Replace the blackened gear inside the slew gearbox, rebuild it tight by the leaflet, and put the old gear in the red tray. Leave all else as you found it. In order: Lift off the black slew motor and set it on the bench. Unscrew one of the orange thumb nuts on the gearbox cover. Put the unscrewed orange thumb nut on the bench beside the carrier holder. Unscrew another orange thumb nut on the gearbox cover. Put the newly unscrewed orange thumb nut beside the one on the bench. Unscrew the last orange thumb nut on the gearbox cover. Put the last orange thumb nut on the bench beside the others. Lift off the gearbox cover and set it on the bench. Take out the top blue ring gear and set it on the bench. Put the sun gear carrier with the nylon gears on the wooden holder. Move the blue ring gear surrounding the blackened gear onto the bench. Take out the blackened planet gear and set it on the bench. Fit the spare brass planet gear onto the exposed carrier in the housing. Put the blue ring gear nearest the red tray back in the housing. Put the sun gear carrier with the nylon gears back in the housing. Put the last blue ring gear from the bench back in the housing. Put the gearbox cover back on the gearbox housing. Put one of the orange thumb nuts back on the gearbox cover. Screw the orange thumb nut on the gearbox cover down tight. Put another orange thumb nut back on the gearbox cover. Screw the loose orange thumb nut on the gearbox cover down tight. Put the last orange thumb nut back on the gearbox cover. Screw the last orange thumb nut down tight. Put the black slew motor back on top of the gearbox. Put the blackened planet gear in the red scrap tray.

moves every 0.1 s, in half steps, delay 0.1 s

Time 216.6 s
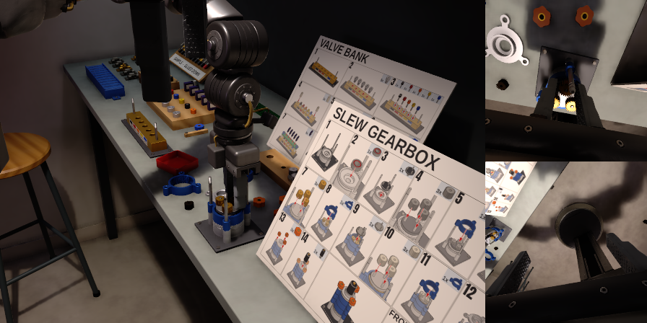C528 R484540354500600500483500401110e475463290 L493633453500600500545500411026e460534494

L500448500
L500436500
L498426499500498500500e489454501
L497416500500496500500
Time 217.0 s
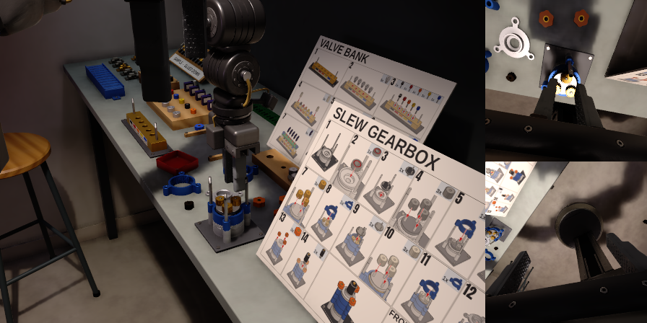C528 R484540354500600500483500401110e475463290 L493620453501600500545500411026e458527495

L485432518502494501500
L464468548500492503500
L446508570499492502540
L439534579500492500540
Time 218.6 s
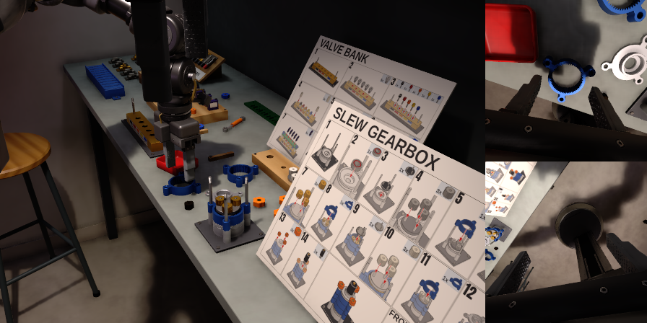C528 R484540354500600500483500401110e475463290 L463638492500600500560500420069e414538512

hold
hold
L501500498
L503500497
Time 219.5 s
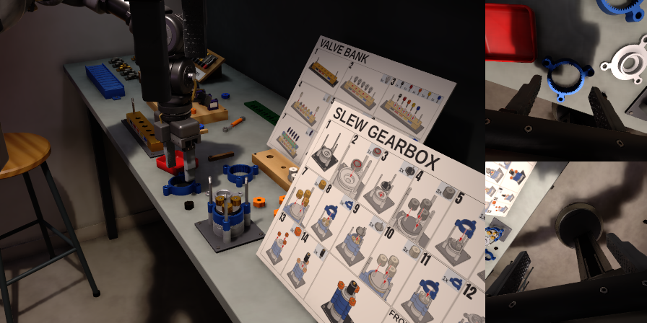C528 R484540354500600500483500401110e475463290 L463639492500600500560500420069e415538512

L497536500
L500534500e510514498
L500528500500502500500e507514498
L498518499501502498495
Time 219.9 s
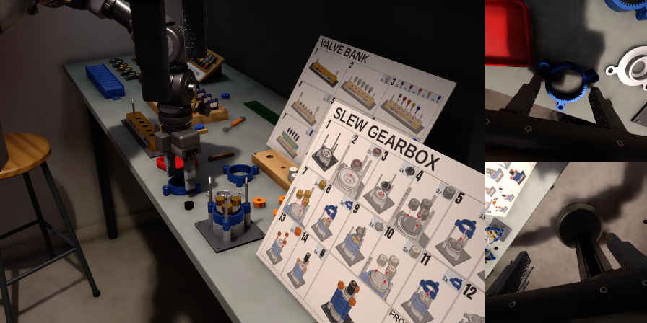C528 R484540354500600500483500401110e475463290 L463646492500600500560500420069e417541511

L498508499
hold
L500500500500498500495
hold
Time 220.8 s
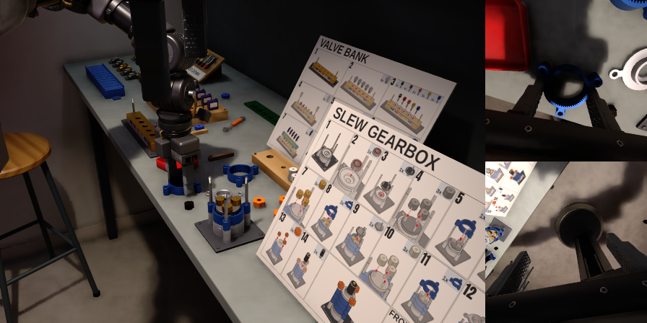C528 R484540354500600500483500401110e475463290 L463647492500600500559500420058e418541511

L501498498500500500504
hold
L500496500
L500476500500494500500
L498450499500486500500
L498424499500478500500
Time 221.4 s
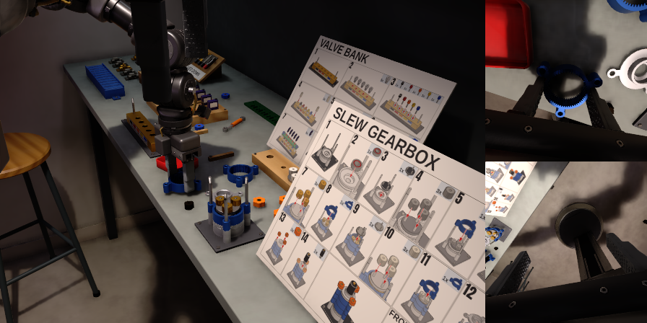C528 R484540354500600500483500401110e475463290 L463643492501600500563500422058e415540512

L500408497499472502500
L509406486499466502500
L520412470500462503500
L536440444502464501500
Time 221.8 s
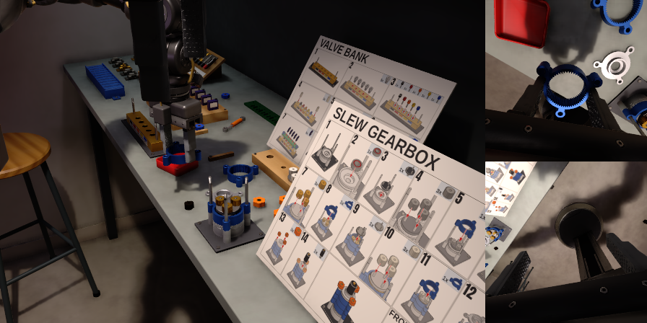C528 R484540354500600500483500401110e475463290 L464624489501600500579499439058e412537512

L550464425502466501500
Re501500498 L555480413499466502500e600472480
L556482411499468502500e606462474
L556480411500468500500e609454464
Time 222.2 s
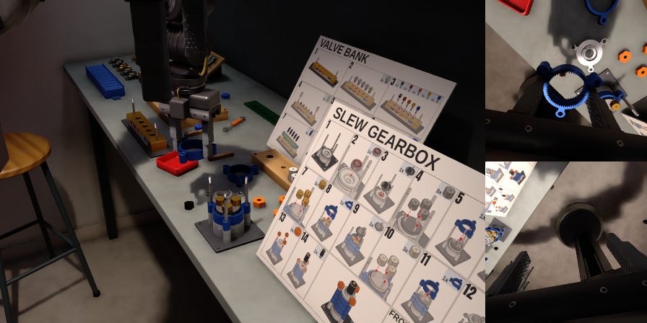C528 R484540354500600500483500401110e476462290 L475618473500600500592500460058e431531508

L555482413500468500500e602460460
L555484413498466499500e597470453
L554486417498466499500e589478450
L539508439498470499500
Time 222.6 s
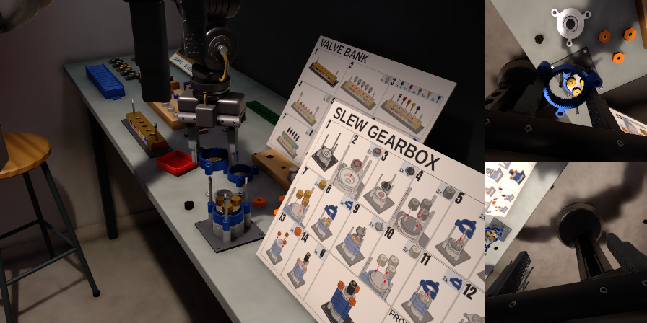C528 R484540354500600500483500401110e476462290 L487615455500600500599500483058e452524499

L522526464500476500500
L510520485498486499500
L503508497
hold
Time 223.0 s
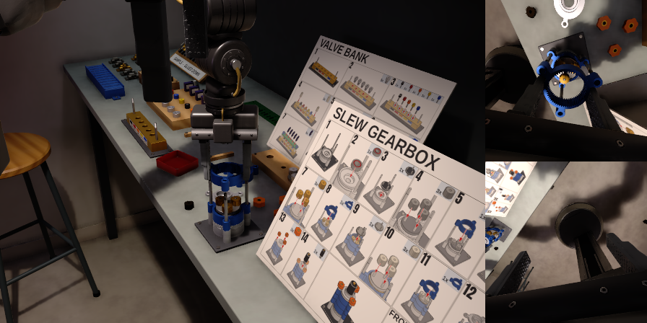C528 R484540354500600500483500401110e475463290 L490619450500600500600500494058e457526495

L498500499
hold
L500506500
L499514502
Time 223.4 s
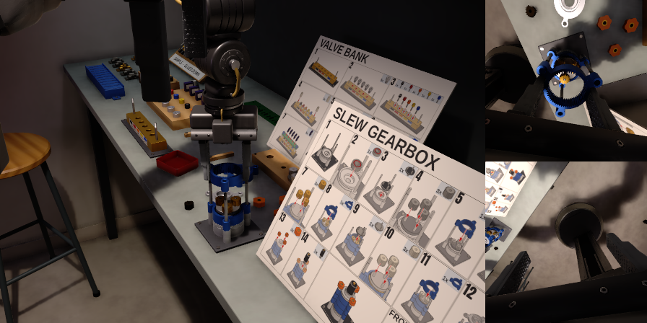C528 R484540354500600500483500401110e475463290 L490619450501600500600499494058e457526495

L499516502
L500514500
hold
hold
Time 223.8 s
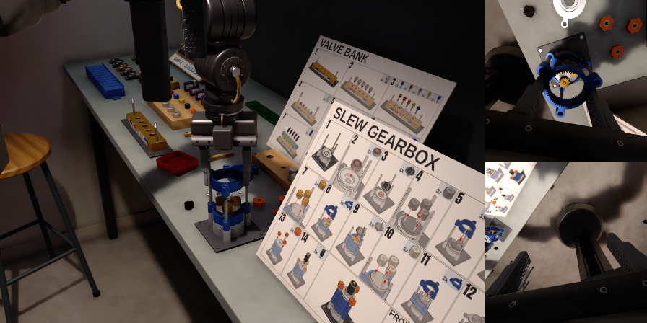C528 R484540354500600500483500401110e475463290 L490622450501600500600499494058e458528495

hold
hold
L498518499
L498538499
L500550500
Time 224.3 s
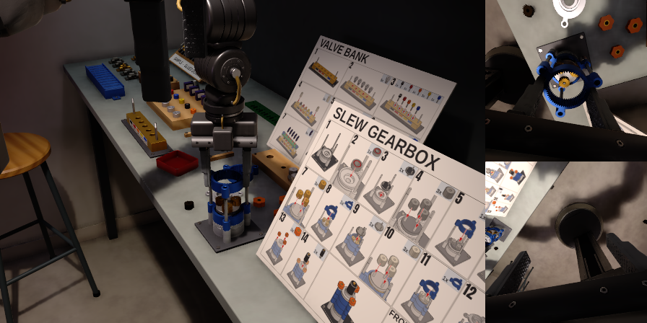C528 R484540354500600500483500401110e475463290 L490624450501600500600499494058e459530495

L500552500
L500542500
L498526499500500500500
L498512499
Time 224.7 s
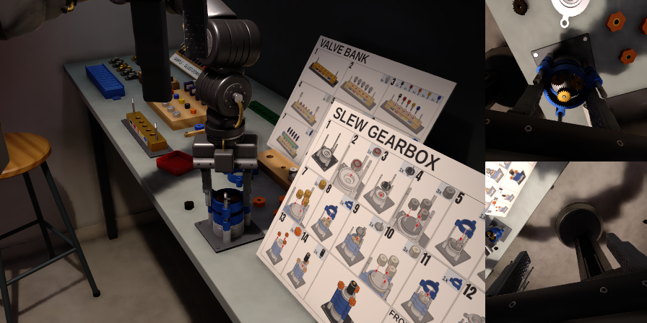C528 R484540354500600500483500401110e475463290 L490634450500600500600500494058e460536494

hold
hold
hold
L500502500500500500511
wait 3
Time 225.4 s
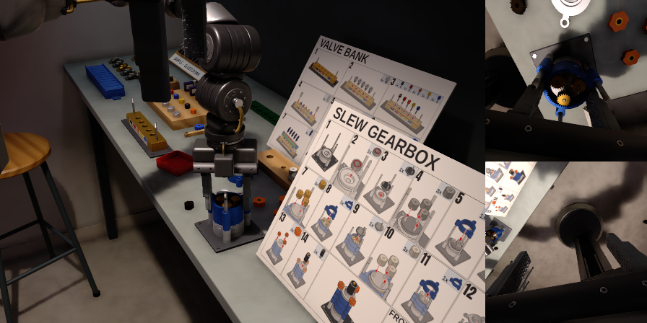C528 R484540354500600500483500401110e475463290 L490635450500600500600500494058e460536494

hold
hold
hold
hold
L498496499
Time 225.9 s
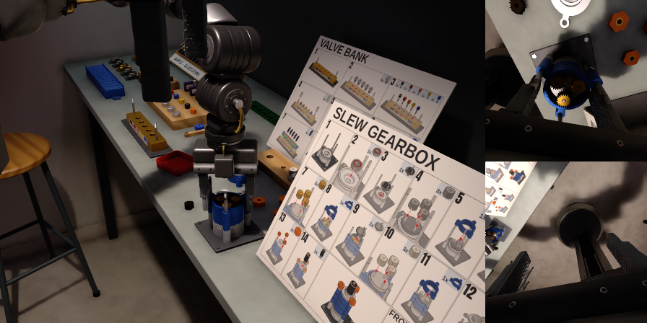C528 R484540354500600500483500401110e475463290 L490635450500600500600500494069e460536494

L498478499
L500458500e495468503
L500442500
L500434500
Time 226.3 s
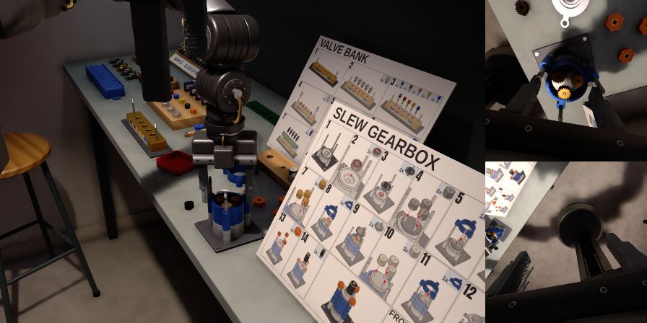C528 R484540354500600500483500401110e475463290 L490627450500600500600500494069e459531495

L502426501500504500500
L508426509500508500500e487446500
L528454532500512503500e491454498
L552486557500516503495e494476500
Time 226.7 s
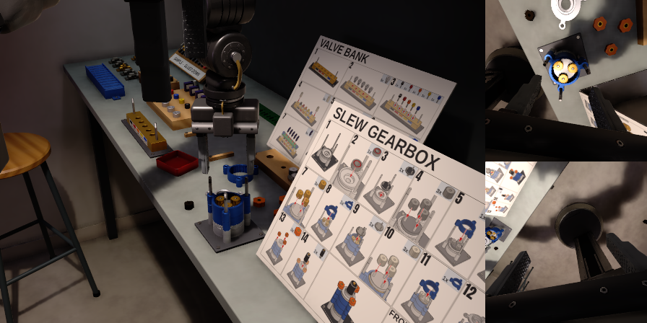C528 R484540354500600500483500401110e475463290 L492614453500600500599500489069e456521495

L563516571500518500500
L565530575500516500500
L566536577500514500495
L564534573501514498500
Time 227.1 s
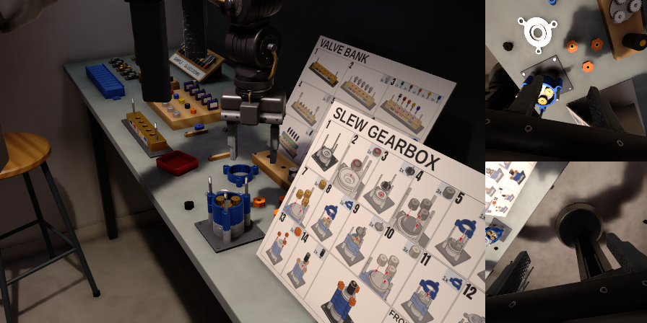C528 R484540354500600500483500401110e475463290 L505619468499600499597501478059e458524495

L564536573501516498497
L567536572501516498500
L567536572501514498500
L563538571501514498500
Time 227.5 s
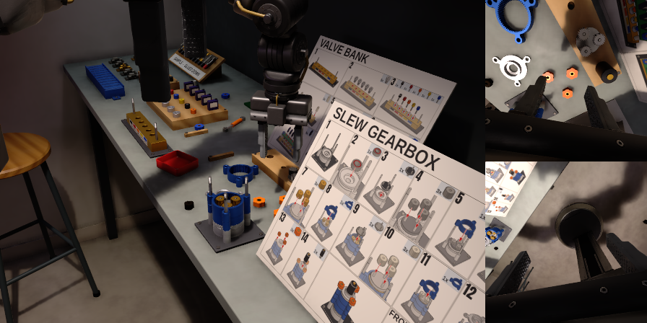C528 R484540354500600500483500401110e475463290 L519626483499600499594501467056e465529490

L549538554501512498500
L530536536501510498500e525544477
L514524517e510532488
hold
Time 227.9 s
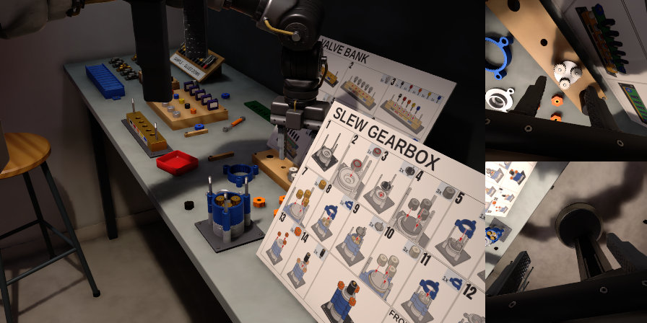C528 R484540354500600500483500401110e475463290 L526632491499600499592500460056e471536485

hold
hold
hold
hold
L502516501
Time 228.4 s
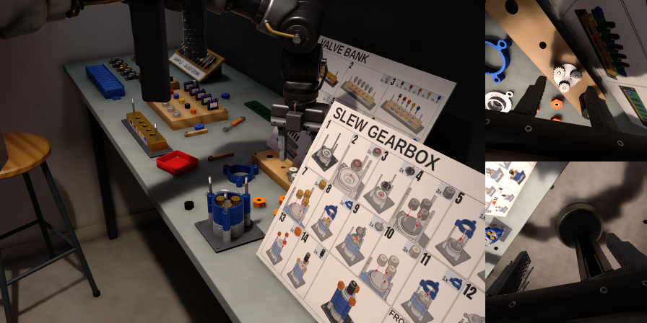C528 R484540354500600500483500401110e476463290 L526633492500600500592500460056e471536485

L502532501
L500538500
L500538497
L501530498
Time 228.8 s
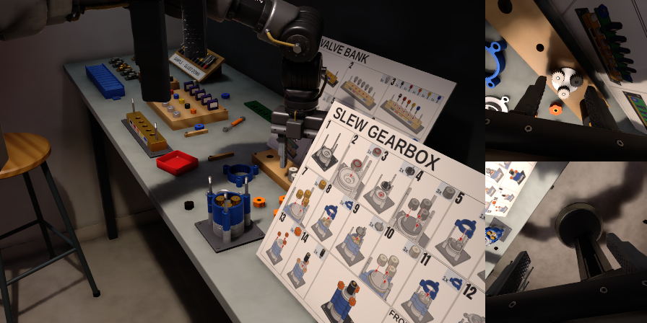C528 R484540354500600500483500401110e476463290 L526639492500600500592500461056e473541483

L498520499501502498495
L500508500
L500502500500500500500
L500500500500498500495
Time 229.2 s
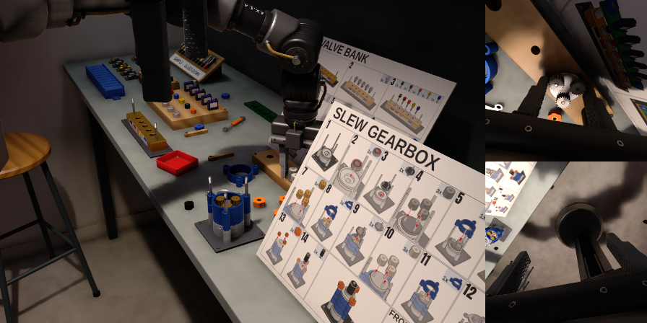C528 R484540354500600500483500401110e476463290 L526643492500600500592500460051e473542483

hold
L500500500500500500495
hold
hold
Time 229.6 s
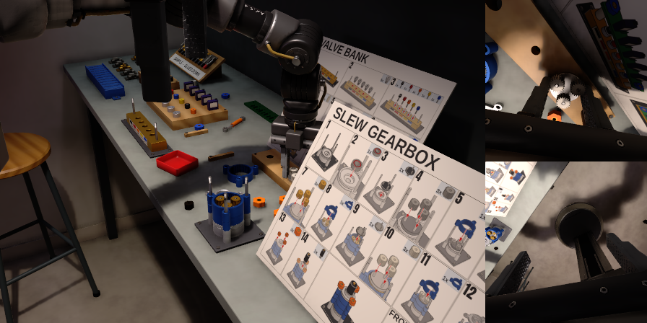C528 R484540354500600500483500401110e476463290 L526643492500600500592500460044e473543483

L500498500500500500495
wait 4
L497498500500500500504
hold
hold
hold
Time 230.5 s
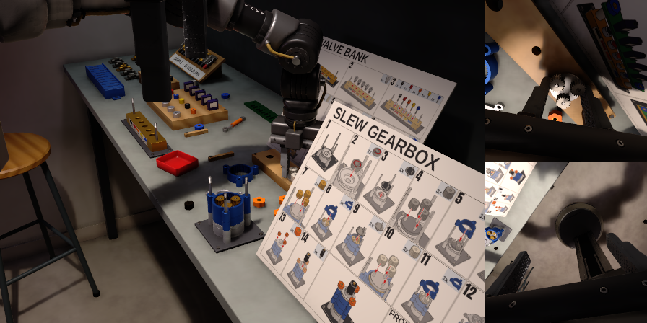C528 R484540354500600500483500401110e476463290 L526642492500600500592500460044e473542483

L500476500
L498452496500498500500
L484430481500492500500
L467424464500486500500
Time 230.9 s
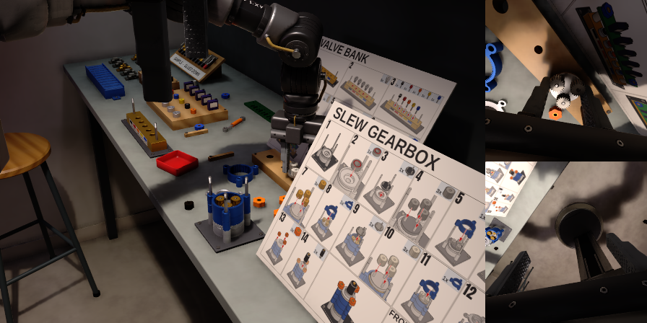C528 R484540354500600500483500401110e476463290 L526636491500600500592500461044e470537486

L450434447500486500500
L439448433499486502500
L434454426499486502500e457470529
L434456426499486502500e466474521
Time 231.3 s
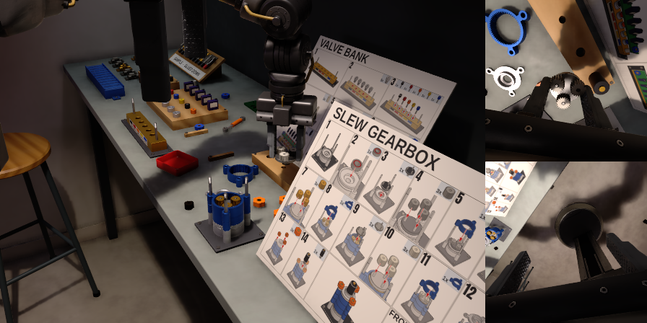C528 R484540354500600500483500401110e475463290 L516623480501600500596499471044e460529494

L433456425500486503500e473476516
L433456425499486502500e478464510
L431458426499486502500e482460506
L434460426499484502500
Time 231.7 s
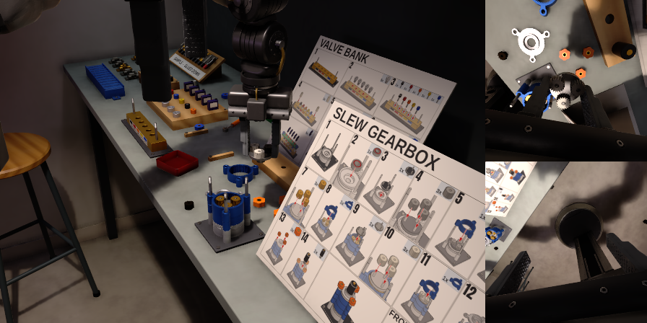C528 R484540354500600500483500401110e475463290 L502614465501600501598499481044e455523497

L437484432500484503500
L445514441499484502500
L467544464499488502500
L489560485499492502500
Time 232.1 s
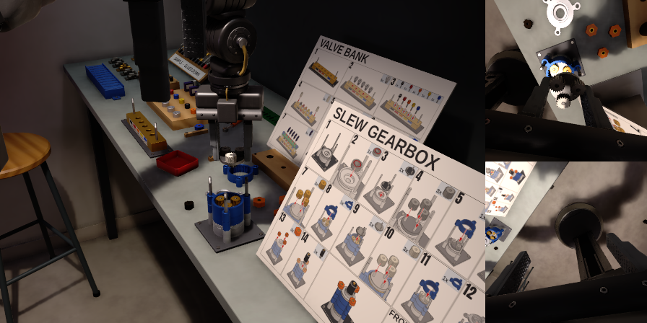C528 R484540354500600500483500401110e475463290 L490613452501600501600499492044e456523496

L498564499499496502500
L500558500
L498544499
L498530499
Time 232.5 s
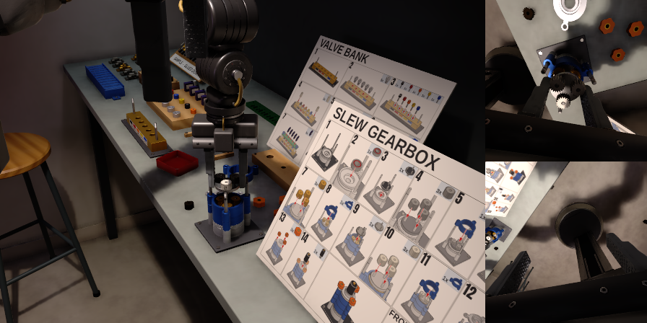C528 R484540354500600500483500401110e475463290 L490626451500600500600500494044e458531495

L500522500
L500518500
hold
L500502500
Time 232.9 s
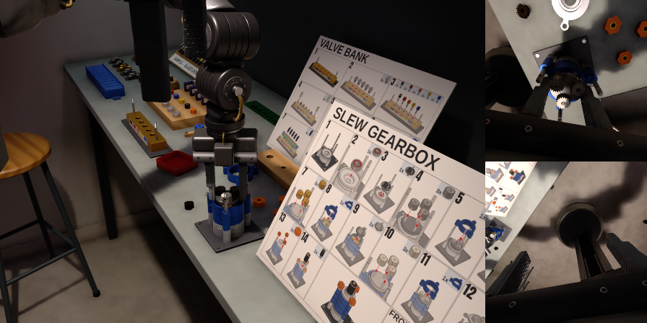C528 R484540354500600500483500401110e475463290 L490631451500600500600500494044e459533495

hold
hold
L500502500500500500512
hold
hold
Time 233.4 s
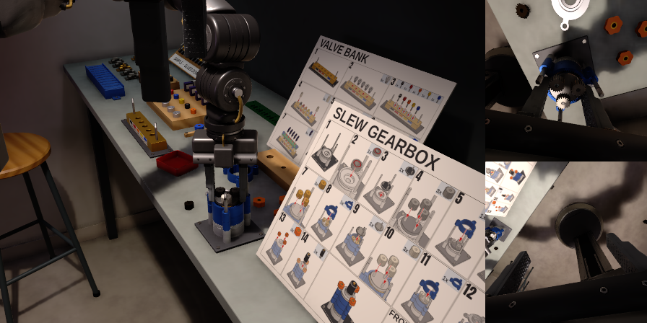C528 R484540354500600500483500401110e475463290 L490631451500600500600500494056e459533495

hold
L500488500
L500468500
L500448500
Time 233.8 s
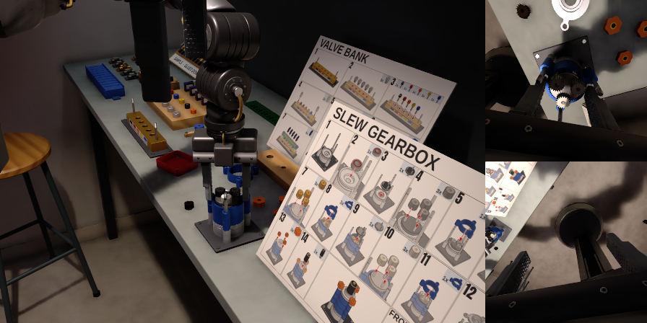C528 R484540354500600500483500401110e475463290 L490628451500600500600500494056e458532495

L498434499
L501440517
L504464551
L508494580500500500513
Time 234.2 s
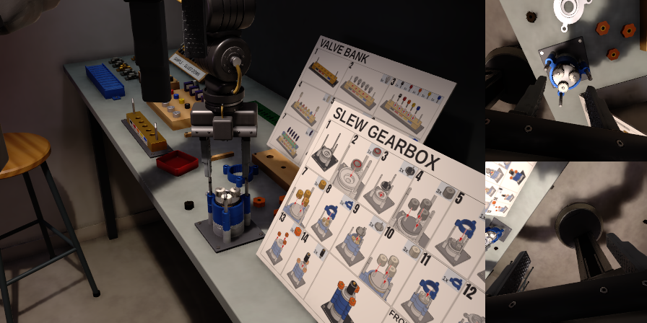C528 R484540354500600500483500401110e475463290 L490617455500600500600500494056e453526498

L509522594
L510538597
L509542594e467518517
L509542594e473514514
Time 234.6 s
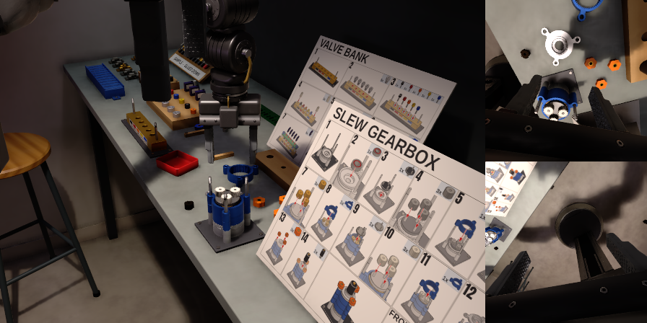C528 R484540354500600500483500401110e475463290 L492623475500600500600500494069e444530503

L509542594
L509542594
L510542597
L507542585
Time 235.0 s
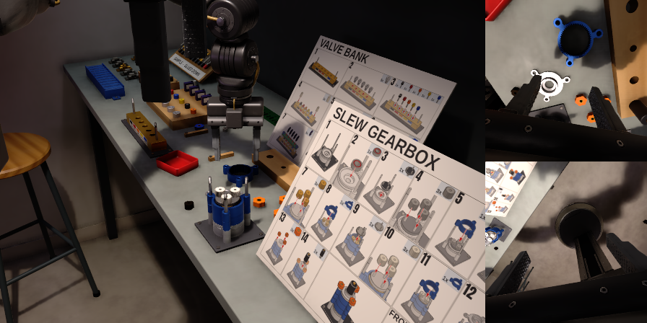C528 R484540354500600500483500401110e475463290 L494632495500600500600500494069e441534505

L506542558
L504532532
hold
hold
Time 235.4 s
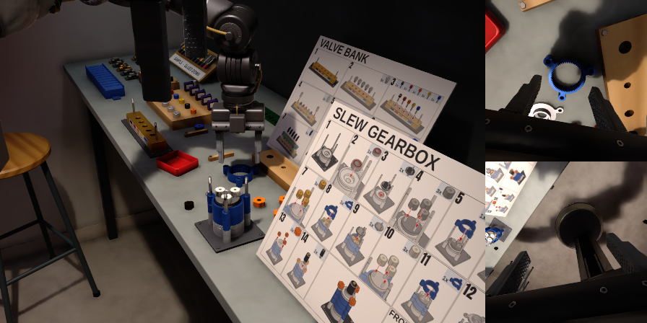C528 R484540354500600500483500401110e475463290 L495638504500600500600500494069e442537504

hold
L500500500
L500508500
L501522498
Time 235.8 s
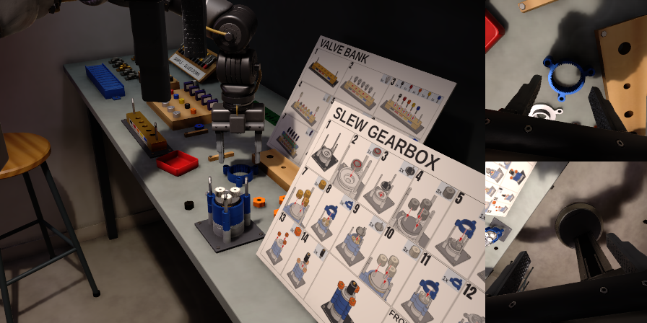C528 R484540354500600500483500401110e475463290 L495639504500600500600500494069e442537504

L501532498
L501536498
L500532500500502500500
L500524500
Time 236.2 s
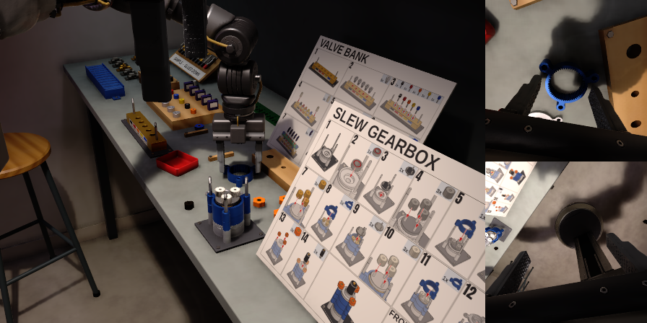C528 R484540354500600500483500401110e475463290 L495646504500600500600500494069e445541503

L500512500500500500495
L498506499
hold
L500498500500500500495
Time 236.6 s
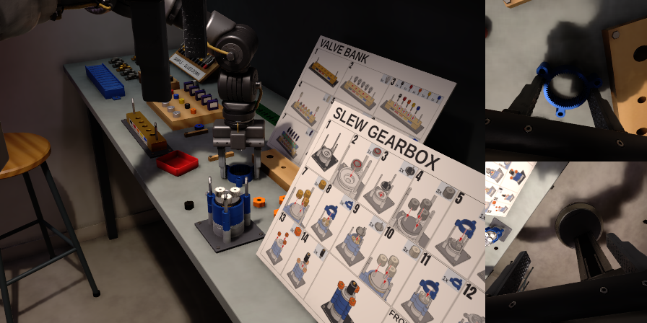C528 R484540354500600500483500401110e475463290 L495648504500600500600500494064e445542503

L500498500
L500500500500500500495
hold
L500500500500500500495
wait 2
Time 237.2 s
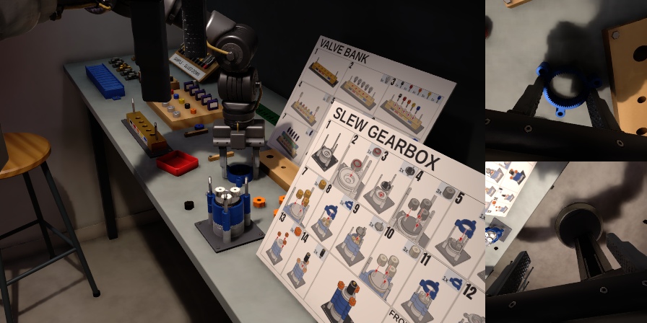C528 R484540354500600500483500401110e475463290 L495647504500600500600500494058e445542503

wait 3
L500502500
hold
hold
L500476500e497480503
L500448500
L500418500
L497402495
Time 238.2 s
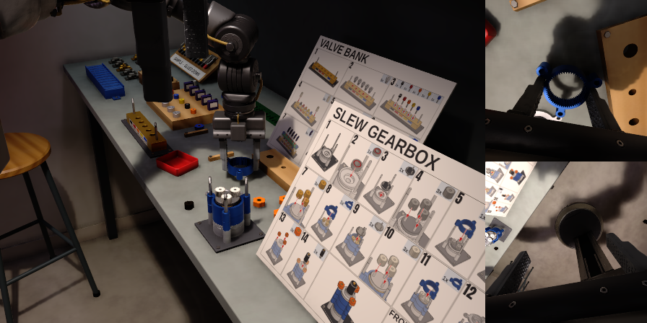C528 R484540354500600500483500401110e475463290 L495638504500600500600500494058e443537504

L497402476
L495414454
L494442424
L492468404
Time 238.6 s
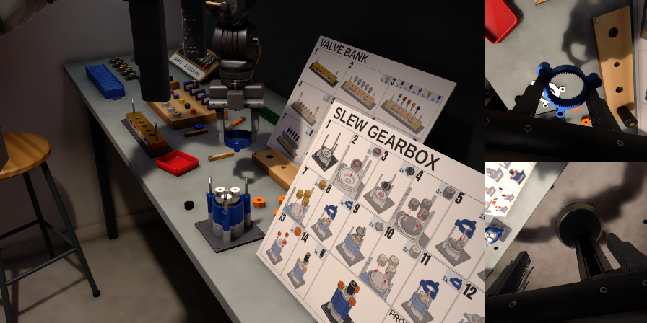C528 R484540354500600500483500401110e475463290 L494621495500600500600500494058e439530506

L491480393e521484491
L490484394e531482485
L489484392
L488484390
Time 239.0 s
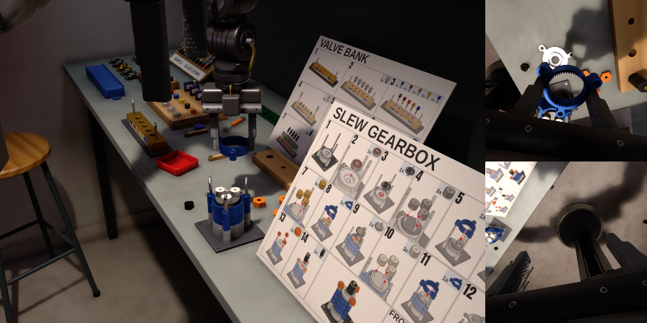C528 R484540354500600500483500401110e475463290 L492617473500600501600500494058e444527503

L489484392
L490488397e561474462
L492508420e555478463
L496526449
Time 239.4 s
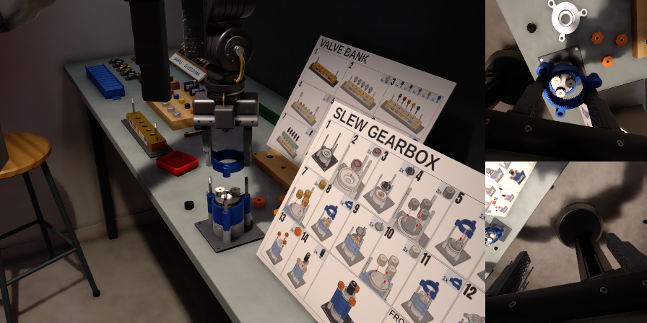C528 R484540354500600500483500401110e476463290 L490616453500600501600500494058e455523496

L498524477
L500508494
hold
hold
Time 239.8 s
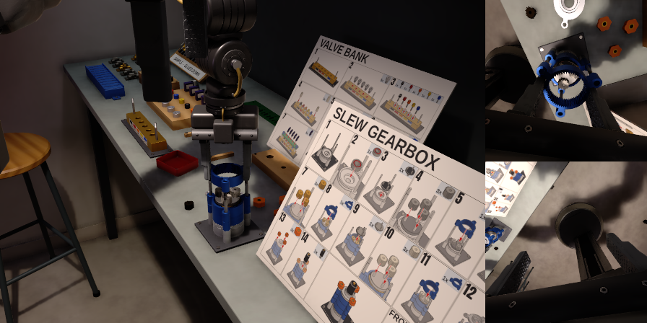C528 R484540354500600500483500401110e475463290 L490619451500600500600500494058e458524495

L498506499
L498514499
L500516500
L502512501
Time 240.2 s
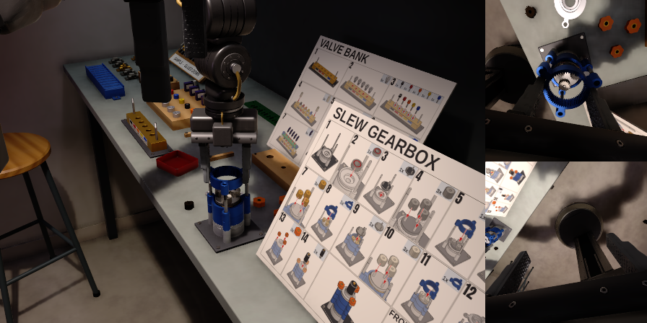C528 R484540354500600500483500401110e475463290 L490621450500600500600500494058e458526495

L500506500
L498502499
L498500499
hold
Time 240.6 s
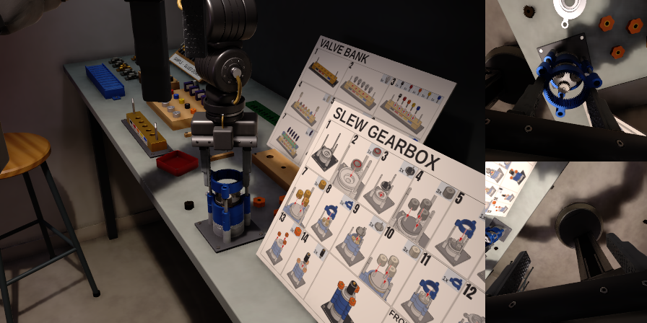C528 R484540354500600500483500401110e475463290 L490622450500600500600500494058e458526495

L500502500
L500520500
L500538500
L500540500
